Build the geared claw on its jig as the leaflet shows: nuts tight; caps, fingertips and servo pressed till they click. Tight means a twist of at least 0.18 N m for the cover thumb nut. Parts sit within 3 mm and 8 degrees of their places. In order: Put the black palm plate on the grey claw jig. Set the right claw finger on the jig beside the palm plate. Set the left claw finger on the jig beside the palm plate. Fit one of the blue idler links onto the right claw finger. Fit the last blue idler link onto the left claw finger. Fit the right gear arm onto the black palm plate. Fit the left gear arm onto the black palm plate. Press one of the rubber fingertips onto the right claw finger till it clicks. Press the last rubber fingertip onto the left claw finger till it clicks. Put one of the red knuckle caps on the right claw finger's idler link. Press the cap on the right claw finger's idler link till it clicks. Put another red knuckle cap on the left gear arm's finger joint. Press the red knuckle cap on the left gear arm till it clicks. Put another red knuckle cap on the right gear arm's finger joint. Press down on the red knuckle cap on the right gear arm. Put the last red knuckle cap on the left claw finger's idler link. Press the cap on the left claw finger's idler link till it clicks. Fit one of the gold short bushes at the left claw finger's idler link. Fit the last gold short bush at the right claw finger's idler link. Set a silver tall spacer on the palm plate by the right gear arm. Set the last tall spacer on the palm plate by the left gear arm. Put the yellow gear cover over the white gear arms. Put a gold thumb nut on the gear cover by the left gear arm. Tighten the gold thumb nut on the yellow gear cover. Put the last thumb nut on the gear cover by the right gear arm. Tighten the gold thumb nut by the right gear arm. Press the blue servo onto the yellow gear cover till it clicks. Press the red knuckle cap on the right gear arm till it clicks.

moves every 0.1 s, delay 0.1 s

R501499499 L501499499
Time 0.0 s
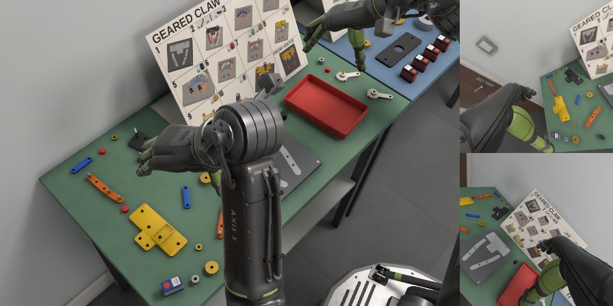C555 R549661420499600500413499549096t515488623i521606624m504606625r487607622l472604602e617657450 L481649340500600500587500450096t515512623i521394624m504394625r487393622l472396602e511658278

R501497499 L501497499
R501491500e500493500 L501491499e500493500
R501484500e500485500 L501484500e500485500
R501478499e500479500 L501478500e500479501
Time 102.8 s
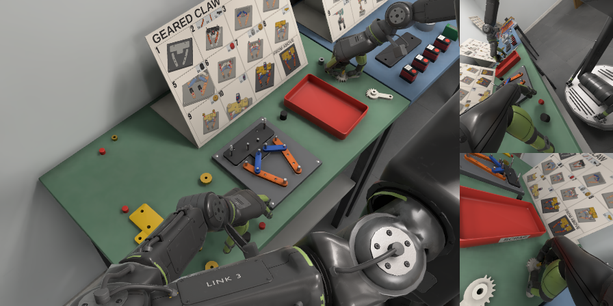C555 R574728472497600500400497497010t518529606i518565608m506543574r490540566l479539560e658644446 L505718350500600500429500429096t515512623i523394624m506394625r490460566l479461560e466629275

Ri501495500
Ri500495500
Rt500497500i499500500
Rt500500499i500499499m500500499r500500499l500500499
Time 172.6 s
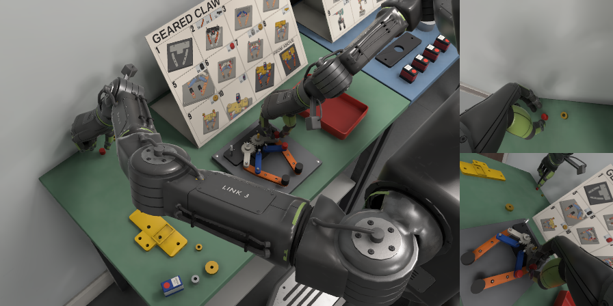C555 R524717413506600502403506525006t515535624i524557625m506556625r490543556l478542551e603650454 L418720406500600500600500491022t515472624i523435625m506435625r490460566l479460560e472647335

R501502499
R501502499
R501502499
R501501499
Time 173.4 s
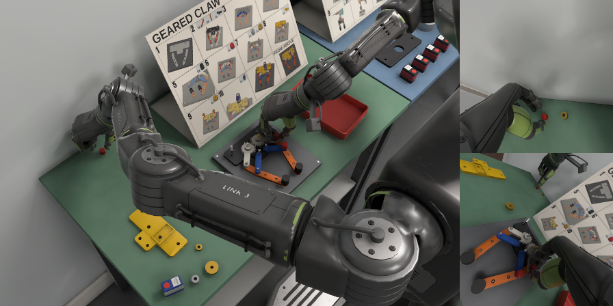C555 R524718413506600502403505525006t515535624i524557625m506555625r490543556l478542551e603651453 L418720405500600500600500491022t515472624i523435625m506435625r490460566l479460560e472647335

hold
R501498499
R501496499
hold
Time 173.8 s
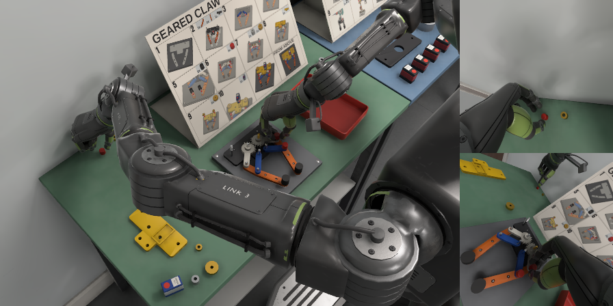C555 R524718413506600502403506525006t515535624i524557625m506555625r490543556l478542551e603651453 L418720406500600500600500491022t515472624i523435625m506435625r490460566l479460560e472647335

R501497500
hold
hold
R500499501499500500500
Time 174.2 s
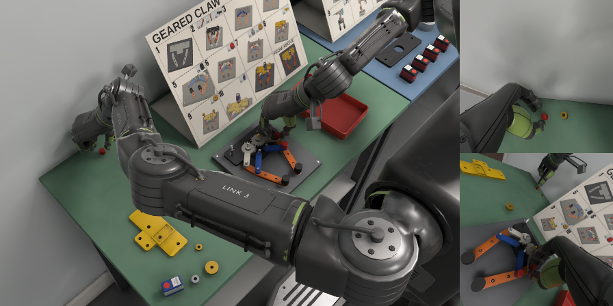C555 R525717413506600502403506525006t515535624i524557625m506555625r490543556l478542551e603650454 L418720406500600500600500491022t515472624i523435625m506435625r490460566l479460560e471647335

R499499502498500499500
hold
R500500500
R501502499
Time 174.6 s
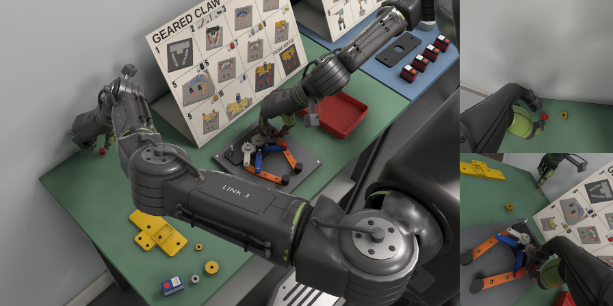C555 R524717413507600500403507525006t515535624i524557625m506555625r490543556l478542551e603650454 L418720406500600500600500491022t515472624i523435625m506435625r490460566l479460560e471647335

R501502499
R500501500
hold
R500500500
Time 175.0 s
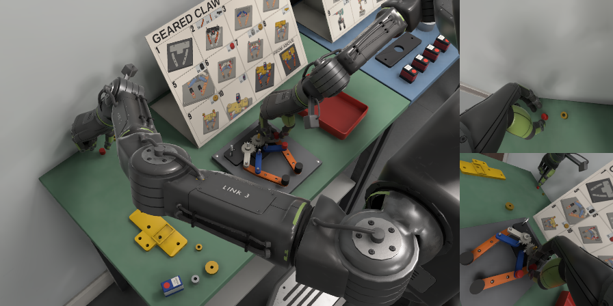C555 R524718413507600500403507525006t515535624i524557625m506555625r490543556l478542551e603650454 L418720405500600500600500491022t515472624i523435625m506435625r490460566l479460560e472647335

hold
R501500499
hold
hold
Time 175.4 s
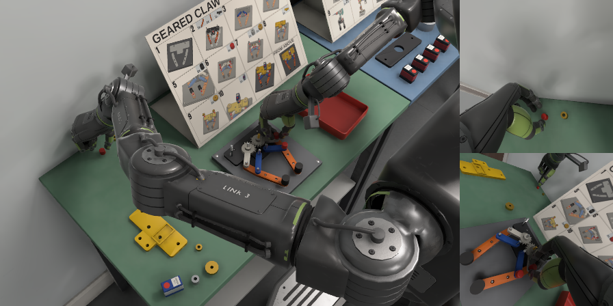C555 R524718413507600500403507525006t515535624i524557625m506555625r490543556l478542551e603651453 L418720406500600500600500491022t515472624i523435625m506435625r490460566l479460560e472647335

R502499500
hold
R501500501
hold
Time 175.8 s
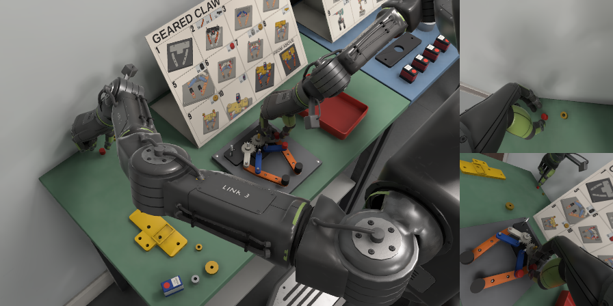C555 R524718413507600500403507525006t515535624i524557625m506555625r490543556l478542551e604650454 L418720406500600500600500491022t515472624i523435625m506435625r490460566l479460560e472647335

R500499501
Rt500509498i499495499
R500500500
hold
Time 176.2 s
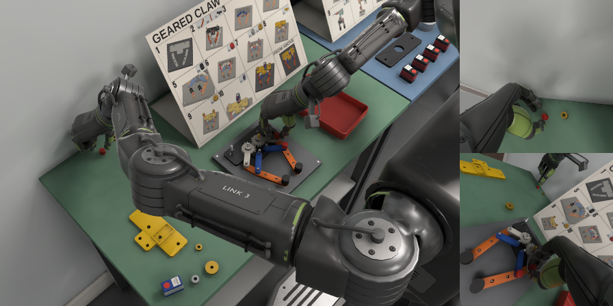C555 R524718413507600500403507525006t515535624i524556625m506555625r490543556l478542551e604650454 L418720405500600500600500491022t515472624i523435625m506435625r490460566l479460560e472647335

R500502500
R500503500
R501504500
hold
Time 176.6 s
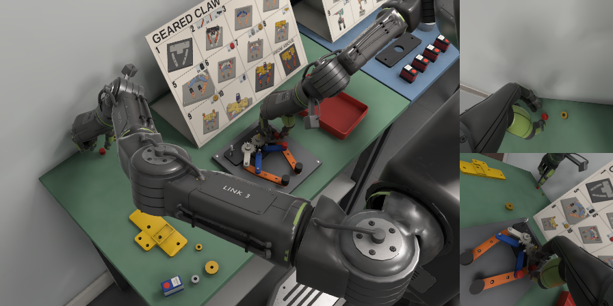C555 R524718413507600500403506525006t514534625i523555625m506554625r490543556l478542551e603651453 L418720405500600500600500491022t515472624i523435625m506435625r490460566l479460560e472647336

hold
R501500500
R501496500e498493501
R501496500e497494500
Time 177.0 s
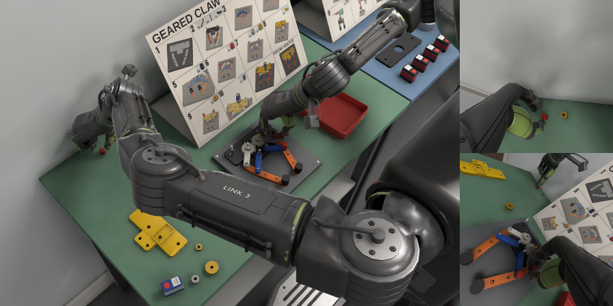C555 R524718413507600500403507525006t514534625i524556626m506554625r490543556l478542551e603650454 L418720406500600499600500491022t515472624i523435625m506435625r490460566l479460560e472647336

hold
hold
hold
R500498500
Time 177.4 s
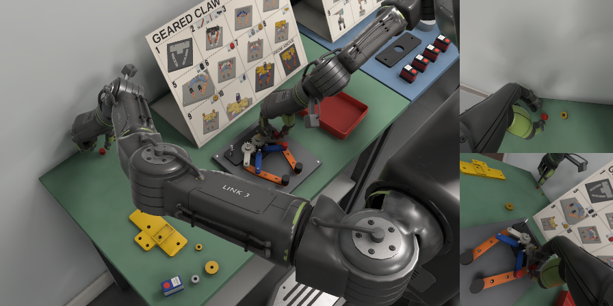C555 R524717413507600500403507525006t514535625i524556626m506555626r490543556l478542551e603649454 L418720405500600500600500491022t515472624i523435625m506435625r490460566l479460560e472647335

hold
hold
R500500500
R500501500
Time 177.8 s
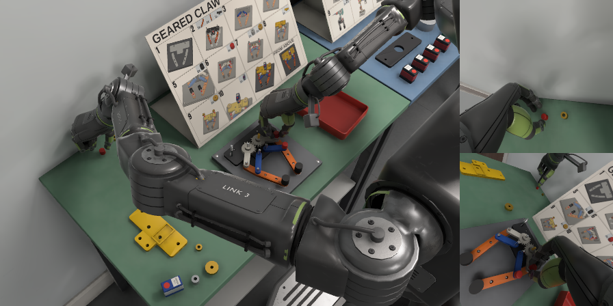C555 R524717413507600500403507525006t514535625i524556626m506555626r490543556l478542551e603649454 L418720406500600500600500491022t515472624i523435625m506435625r490460566l479460560e472647335

R501502499
R500502500
hold
R499500500
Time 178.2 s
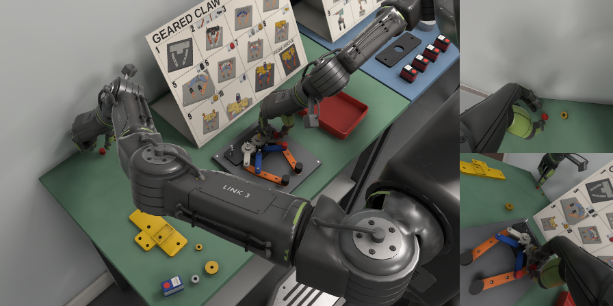C555 R524718413507600500403507525006t514535625i524556626m506555626r490543556l478542551e603649454 L418720405500600500600500491022t515472624i523435625m506435625r490460566l479460560e472647336

R500500499
hold
R501500499
R502500499
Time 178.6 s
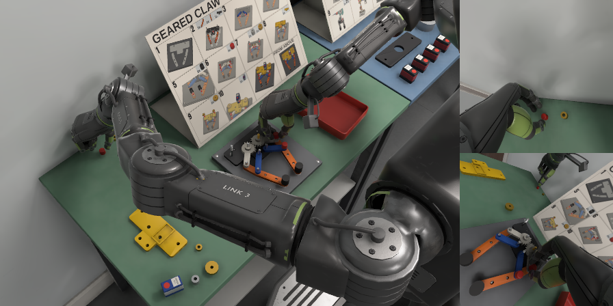C555 R524718413507600500403507525006t514535625i524556626m506555626r490543556l478542551e603650454 L418720406500600500600500491022t515472624i523435625m506435625r490460566l479460560e472647336

R502499500
R502499501
hold
R500500502
